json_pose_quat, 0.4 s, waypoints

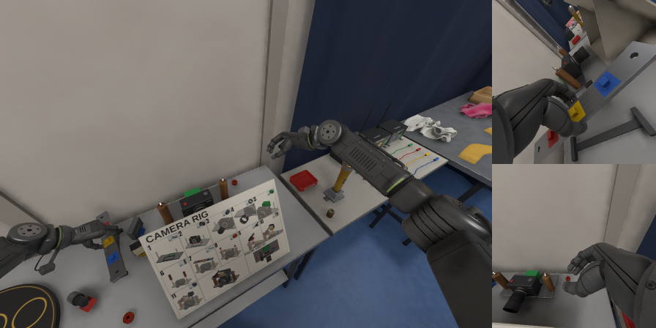R 643 -22 1120, -24 64 -73, 94 34 -1, 20, tips 12 23 105, 20 55 105, 5 56 105, -9 33 56, -19 34 49. L 376 497 910, 13 -7 -99, -71 69 -14, 35, tips 13 -16 104, 20 -64 105, 5 -63 105, -8 -35 48, -18 -34 43. Base. Camera 136 11 1555, 71 8 -70, 11 -99 0
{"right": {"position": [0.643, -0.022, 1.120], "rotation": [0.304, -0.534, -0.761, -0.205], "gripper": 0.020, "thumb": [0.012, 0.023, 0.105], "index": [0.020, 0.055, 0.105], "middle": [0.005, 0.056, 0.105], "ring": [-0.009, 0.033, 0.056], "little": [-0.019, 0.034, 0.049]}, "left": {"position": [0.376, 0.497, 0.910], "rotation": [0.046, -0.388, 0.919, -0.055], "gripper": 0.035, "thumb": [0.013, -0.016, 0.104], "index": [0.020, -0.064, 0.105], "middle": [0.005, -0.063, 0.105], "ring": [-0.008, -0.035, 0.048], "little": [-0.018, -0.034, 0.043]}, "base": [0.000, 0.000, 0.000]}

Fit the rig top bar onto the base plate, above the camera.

{"right": {"rotation": [0.304, -0.534, -0.762, -0.205], "thumb": [0.012, 0.023, 0.104], "index": [0.020, 0.056, 0.106], "middle": [0.005, 0.055, 0.105], "ring": [-0.009, 0.034, 0.055], "little": [-0.018, 0.034, 0.048]}, "left": {"position": [0.399, 0.463, 0.938], "rotation": [0.039, -0.559, 0.804, -0.200], "gripper": 0.020, "thumb": [0.014, -0.034, 0.100], "index": [0.019, -0.054, 0.103], "middle": [0.005, -0.054, 0.103], "ring": [-0.008, -0.035, 0.047]}}
